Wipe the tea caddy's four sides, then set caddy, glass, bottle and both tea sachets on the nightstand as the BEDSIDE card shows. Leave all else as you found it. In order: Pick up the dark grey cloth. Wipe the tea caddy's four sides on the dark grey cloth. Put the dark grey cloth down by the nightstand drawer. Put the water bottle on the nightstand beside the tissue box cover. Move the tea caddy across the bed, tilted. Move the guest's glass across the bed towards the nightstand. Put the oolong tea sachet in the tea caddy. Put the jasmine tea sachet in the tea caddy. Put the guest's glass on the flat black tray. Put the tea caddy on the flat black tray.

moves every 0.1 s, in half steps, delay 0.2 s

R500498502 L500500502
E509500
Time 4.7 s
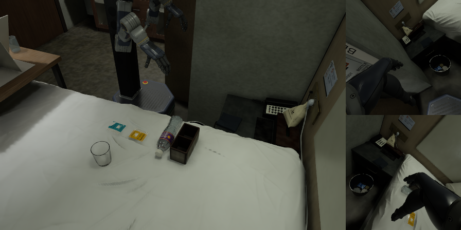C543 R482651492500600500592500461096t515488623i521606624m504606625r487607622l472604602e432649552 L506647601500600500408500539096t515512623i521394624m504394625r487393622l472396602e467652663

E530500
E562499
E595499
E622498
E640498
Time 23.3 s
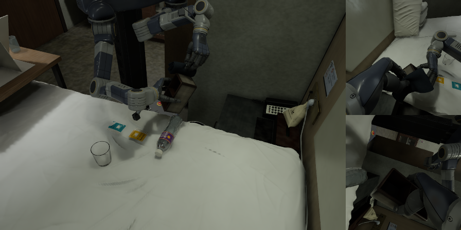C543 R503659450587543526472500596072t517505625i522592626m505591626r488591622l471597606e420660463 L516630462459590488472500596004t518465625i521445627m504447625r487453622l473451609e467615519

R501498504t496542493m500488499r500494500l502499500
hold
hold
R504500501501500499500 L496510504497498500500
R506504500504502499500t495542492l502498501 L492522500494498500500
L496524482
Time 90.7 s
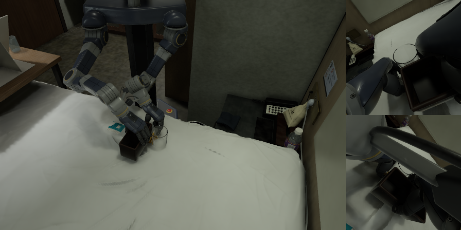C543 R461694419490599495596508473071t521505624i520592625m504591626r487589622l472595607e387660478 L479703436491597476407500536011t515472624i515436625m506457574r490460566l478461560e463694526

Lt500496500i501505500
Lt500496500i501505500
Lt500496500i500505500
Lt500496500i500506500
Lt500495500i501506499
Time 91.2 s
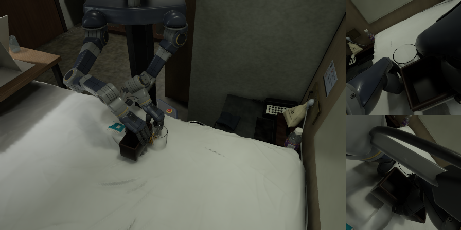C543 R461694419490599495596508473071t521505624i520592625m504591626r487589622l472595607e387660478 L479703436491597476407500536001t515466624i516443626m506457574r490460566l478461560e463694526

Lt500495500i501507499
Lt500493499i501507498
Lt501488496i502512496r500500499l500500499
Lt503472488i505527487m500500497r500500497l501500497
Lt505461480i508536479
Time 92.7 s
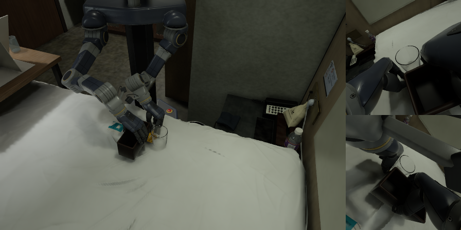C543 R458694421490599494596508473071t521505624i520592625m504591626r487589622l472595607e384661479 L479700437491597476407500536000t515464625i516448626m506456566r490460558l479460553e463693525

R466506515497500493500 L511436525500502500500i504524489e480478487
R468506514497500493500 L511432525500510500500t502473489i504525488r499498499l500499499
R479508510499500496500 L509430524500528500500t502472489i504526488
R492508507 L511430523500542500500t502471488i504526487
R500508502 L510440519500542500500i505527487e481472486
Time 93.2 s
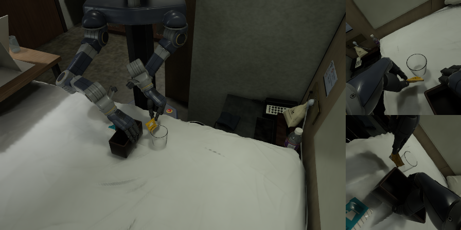C543 R449696424496600492596502473071t521505624i520592625m504591626r487589622l472595607e374667485 L481684442490597476408500539000t516464626i517448626m506455563r490458556l478458551e458688522

L508456512500534500500t502470487i505528486e473468492
R500502502 L503478507500518500500t502469486e482480496
Li506529485
Lt502468485i506530484
Lt502467485i506531484
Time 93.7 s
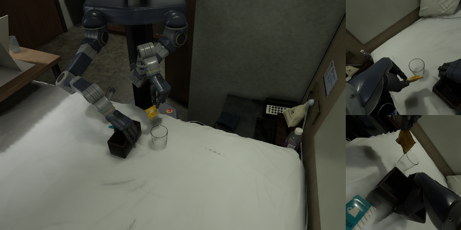C543 R448697425496600492596501473071t521505624i520592625m504591626r487589622l472595607e373668486 L483671446483597481424500565000t516464625i517448626m506455563r490457556l478458551e454682519

Lt502466484i506532483
Li507533482
R502498502
hold
hold
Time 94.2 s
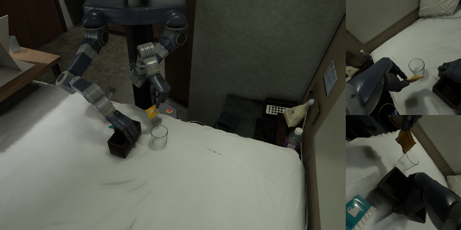C543 R448697425496600492596501473071t521505624i520592625m504591626r487589622l472595607e373668486 L483671446483597481424500565000t517463625i517447626m506455563r490457556l478458551e454682519

hold
Rt500529497i501485500m500489499r500497500 L502498502498502500500t502465483
Rt500509500i500496500m500497500r500499500 Li507534481
Rt500499500i500501500m500501500r500501500l500501500 L500498502500500500500t502464482
Rt500498500i500502500m500502500r500502500l500502499 Li507535480
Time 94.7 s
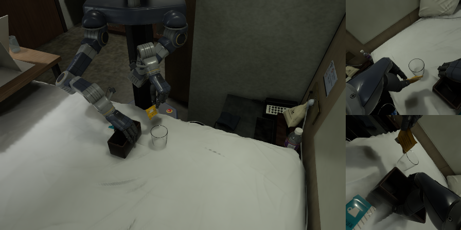C543 R448697425496600492596501473071t521505624i520592625m504591626r487589622l472595607e373668486 L483671446483597480424500566000t517463625i516448626m506455563r490457556l478458551e454682519

Rt500497500i500503500m500503500r500504500l500503499 Lt503463481i508536479
Rt500496500i500504500m500504500r500505500l500504498 Lt503462481
Rt497487499i500509500m500512500r500510500l500507496 Lt502462480i508537478
R500500500t496488499i501507500r500510500l500506497 Lt502461479i508538477
Rt495493500m501506500 Lt503461479
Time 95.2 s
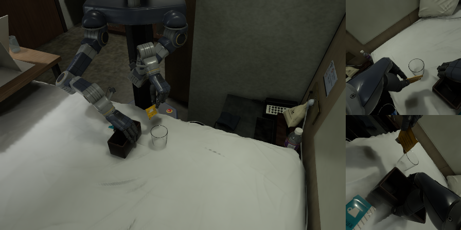C543 R448697425496600492596501473080t521500624i520596625m503594626r487594622l472598606e373668486 L482671446483597480424500566000t518463625i516447626m506455563r490457556l478458551e454682519

R500500502i501503499l500502499 Lt503460478i509539476
R500498502l500499500 Li509540475
R500492502t499508502i500493502m500499500r501494500l500495503 Lt503459477
R500480500t500513504i500488503m500497500l500495503 Lt503458477i509541474
R500458500t500510503m500498500
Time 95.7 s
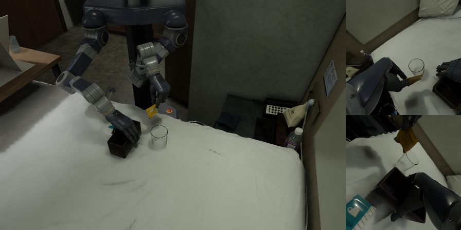C543 R447697425496600492596501473096t516487623i521607624m504604626r487603622l472603603e373668486 L482671446483597480424500566000t518463625i516447626m506455563r490457556l478458551e454682519

R494442501500502500500t500506502m500498500r500497500l500497501 L500498502502502498500
R477440495500506498500t499500500i500498500 L495498503505504497500
R454444486502510498500t499492498i500508499m500502500r500507500l500505497 L489500504506506493500
R429454476502516498500e469472503 L481500504509510488500t505458476e486488507
R410460470502520498500i500506499 L476500505514514485500e475478513
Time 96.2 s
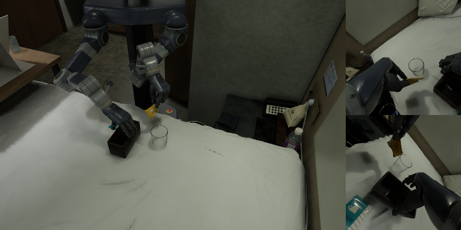C543 R445686424497600492596501471086t516498626i521596626m504601626r488596622l472596606e372664484 L482671446484597482425500567000t516463625i516448626m506455563r490457556l478458551e454681519

R399464468504524499500 L474500507516514483500e471474512
R399464466505524497500 L474500507516514481500e475478513
R399462466505524497500 L472500506516514481500t505457476e482482508
R399462466504524499500 L472500504514514483500e483482511
R401464468504522499500 L473502502514514485500e481480512
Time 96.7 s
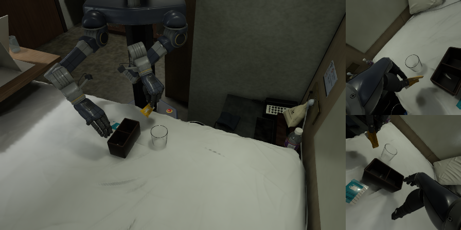C543 R421675416498600496588500453096t515490624i521604625m504603626r488604622l472602603e362657487 L476671448498600496434502575000t516463625i517448626m506455563r490457556l478458551e448676522

R410468470502522498500 L468502497514514485500e487482505
R429476476502518498500 L459506483511512488500e493484494
R452482485502512500500 L446510466508508492500
R477488493 L439512450
L439512444i509541473
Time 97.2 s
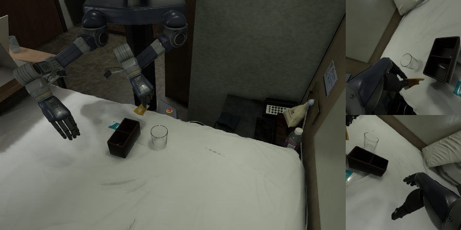C543 R395667408500600500577500436096t515490624i521604625m504603626r488604622l472602603e356649489 L467672447513599508444501583000t515462625i517448626m506455563r490457556l478458551e444672524

R502498500 L453510455
L471506471
L486502489
hold
hold
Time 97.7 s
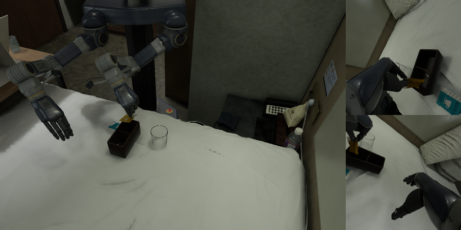C543 R392666407500600500575500434096t515490624i521604625m504603626r488604622l472602603e356648489 L453675435515598510445500584000t514462625i517447626m506455563r490457556l478458551e444665518

hold
hold
Lt507460477
hold
hold
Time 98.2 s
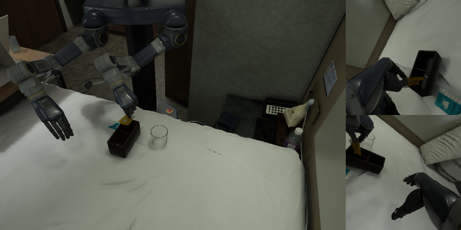C543 R392666407500600500576500434096t515490624i521604625m504603626r488604622l472602603e356648489 L452675435515598509445500584000t514460624i516446626m506455563r490457556l478458551e444665518

hold
hold
L504514493
L505528485500498500500t509461478
L505540485
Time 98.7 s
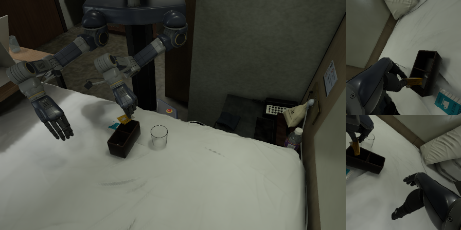C543 R392666407500600500576500434096t515490624i521604625m504603626r488604622l472602603e356648489 L452675435515598509445500584000t511460624i517446626m506455563r490457556l478458551e444665518

R502498502 L504542493
L502544498
L502542502e504518511
L502538502
L502528502
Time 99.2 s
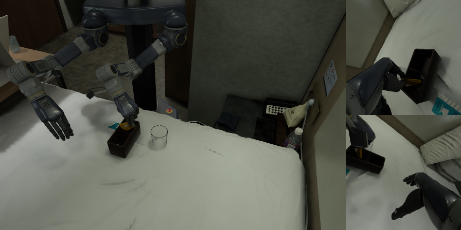C543 R392666407500600500576500434096t515490624i521604625m504603626r488604622l472602603e356648489 L453686431515598510445500583000t508458623i517447626m506455563r490457556l478458551e447670517

L502516502
hold
hold
Li508538474
Lt519473485i505521484
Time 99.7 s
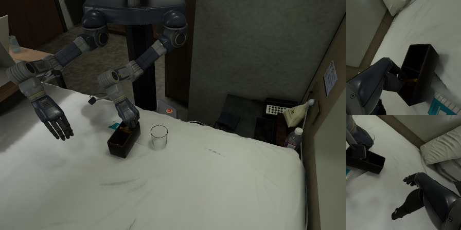C543 R392666407500600500576500434096t515490624i521604625m504603626r488604622l472602603e356648489 L453692432515598510445500583000t504457622i517450625m506455563r490457556l478458551e447673519

Lt518479490i503514490
Lt517486496i502507496m500501500r500499499
Lt516493500i501502499m500500499l500500499
Lt516494501i500501500
Lm500501500
Lt516493500i501503498l501500501
Lt516491499i501506497r500500501
Lt516490498i501506496
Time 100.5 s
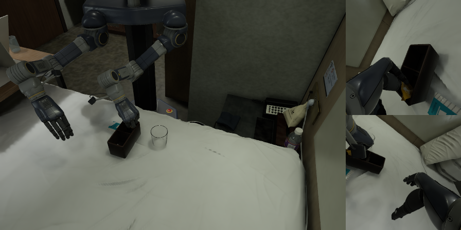C543 R392666407500600500576500434096t515490624i521604625m504603626r488604622l472602603e356648489 L453692432515598510445500583000t500448618i520465619m506453562r490456555l478458550e447673519

Lt517489498
Lt514488497i501507496
Lt512494499i500500499m501502502r500501501l501501501
Lt510508503i498485505m501504505r500503505l501502504
Lt515522506i497475506m500503510r500503508l500501505
Lt514525506i495467507m500501507r500501504l501502507
Lt517523505i495469505m500500506r500500502l500501505
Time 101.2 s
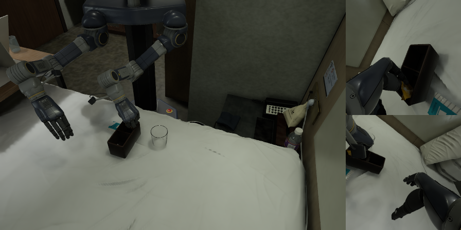C543 R392666407500600500576500434096t515490624i521604625m504603626r488604622l472602603e356648489 L453692432515598510445500583000t500451619i519463619m507456565r490459559l479460553e447673519

Lt509513501i497484501r500500502
Lt502503500m500500503
Lt499498500i500499500r500500502
L502490500t499495500i501501500r500500502
L502480500t500486497i502511498m500500499r500500499l501500499
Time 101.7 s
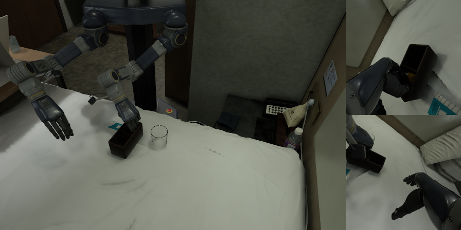C543 R392666407500600500576500434096t515490624i521604625m504603626r488604622l472602603e356648489 L453692432515598510445500583015t517474624i515431625m507456573r490460564l478461559e447673519

L502468502t501478493i503521494m500500497r500500497l501500497
L502460502t499504501i499499501m500500501r500500501l500500501
L502462502i498492503r500500502l500500501
L502470502l500500502
L502484502
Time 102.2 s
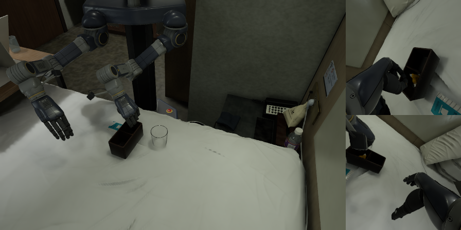C543 R392666407500600500576500434096t515490624i521604625m504603626r488604622l472602603e356648489 L453685431515598509445500583000t516463622i516440624m507456573r490460565l479461559e446670518

hold
hold
hold
L509488504
R505500503 L517478506
R519502508500498500500 L530468511498496502500
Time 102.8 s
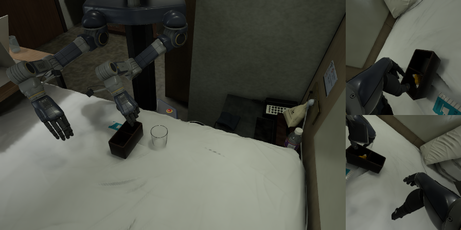C543 R392666407500600500576500434096t515490624i521604625m504603626r488604622l472602603e356648489 L453682432515598510445500583013t515473625i515434626m507456575r490460566l479461560e446668517

R538504512500494500500 L546462514497494505500e498494498
R565510520500490500500 L559468519494492509500e498498502
R588516527500486500500 L569478521490488510500
R602518530500484500500 L573484522487484512500
R607518534500482500500e532518486 L573488522489484514500
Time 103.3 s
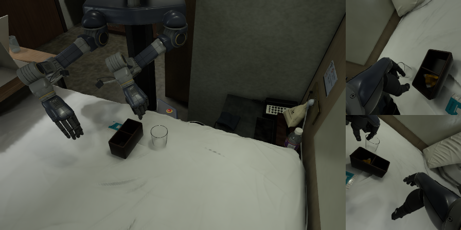C543 R403668410500600500579500439096t515490624i521604625m504603626r488604622l472602603e358650488 L464674435509599506440500580013t515473625i515434626m507456575r490460566l479461560e445667517

R609520534500482500500e534514485 L575490523489484514500
R609520534500484500500e541514482 L575490521487484512500
R604518531500484500500e543512483 L569488519487486512500
R594516529498484500500e540508484 L563490520489488512500
R571512522500488498500 L548494515492490508500
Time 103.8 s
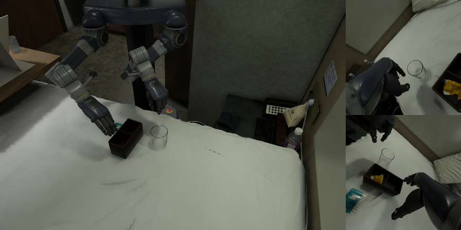C543 R432673418499600500588501452096t515490624i521604625m504604626r488604622l472602603e366655484 L484671439497600495429501571013t515473625i515434626m507456575r490460566l479461560e448671517

R546506514500492498500 L531496509495492505500
R521502507 L515496505
hold
hold
R500498502
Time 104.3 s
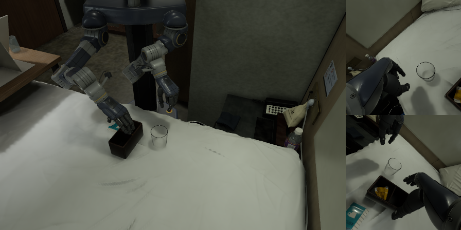C543 R446676421500600500591500460096t515490624i521604625m504604626r488604622l472602603e374657481 L493670441491599489424500565013t515473625i515434626m507456575r490460566l479461560e449671514

L502500502
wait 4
R505512505i500499500m500499499r500499500l500500501
R510528510
R515544516
R518554518500502500500
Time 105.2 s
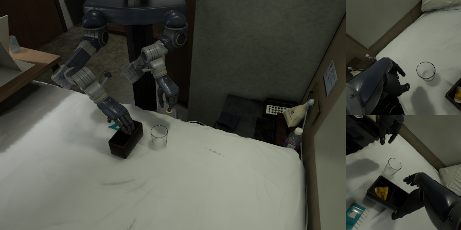C543 R446677422500600500591500460096t515490624i521603625m504603626r488604622l472603603e374657481 L493670442491599490424500565013t515473625i515434626m507456575r490460566l479461560e449671514

R513552513
R507546508
R502540502e498516508
R502536502
R502528502
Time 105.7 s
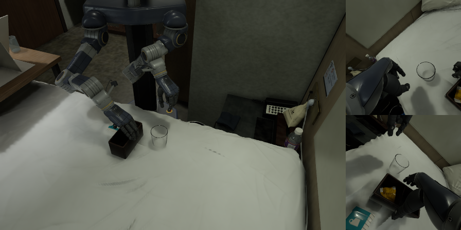C543 R449690424500600500591500459096t515490624i521602625m504602625r488603622l472600604e374666484 L493670442491599490424500565013t515473625i515434626m507456575r490460566l479461560e449671514

R502520502
R500510500
R500504502
hold
Rl499502499
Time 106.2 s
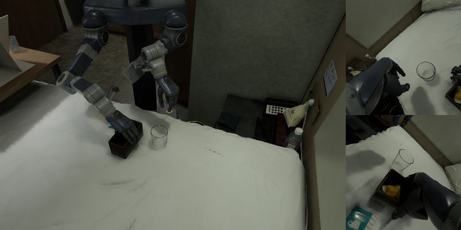C543 R449697424500600500591500459096t515490624i521603625m504602625r488603622l473601604e374669486 L493670442491599490424500565013t515473625i515434626m507456575r490460566l479461560e449671514

Rt500505501i500498501m500495501r500496500l499500500
Rt500513501m500487501r500488500
Rr500488500l500501500
Rt500497499i500499500m500489499r500489500l500502499
Rt500503501i500495502m500500499r500501500
Rt501522501i500487503m500498499r500504500l500499501
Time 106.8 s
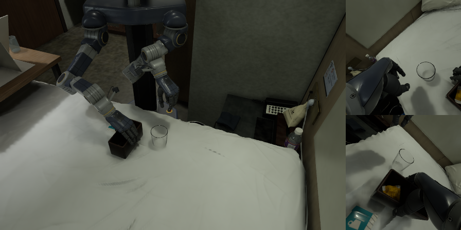C543 R449697424500600500591500459083t515500625i521604625m504592626r488593622l472602604e374669486 L493670442491599490424500565013t515473625i515434626m507456575r490460566l479461560e449671514

R500498502500500502500t502544498i499482503m500496500r500503500
Rt502544496i499481503m500491500r500496500
Rt502541494i499479502m500486499
Ri500479502m500485499r500495500
Rr500495500
